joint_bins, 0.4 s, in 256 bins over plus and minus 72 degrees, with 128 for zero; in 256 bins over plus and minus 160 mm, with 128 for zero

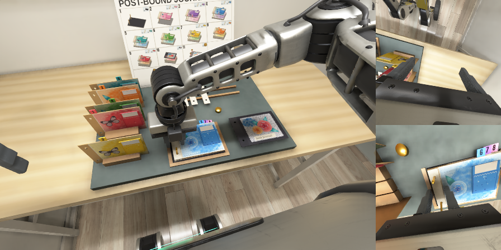R joints 86 24 -106 110 -101 74 92, 357 -48 826, 1 0 -100, -6 -100 0, 31. L joints 97 78 -80 139 -77 100 -118, 280 270 1000, 0 0 -100, 0 100 0, 110. Torso joints 388. Base. Head -15 54. Camera 110 -19 1251, 56 -15 -81, -26 -96 0

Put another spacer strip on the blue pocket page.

130 128 129 129 130 129 128 83 128 128 128 128 128 128 128 255 128 128 128 128 128 128
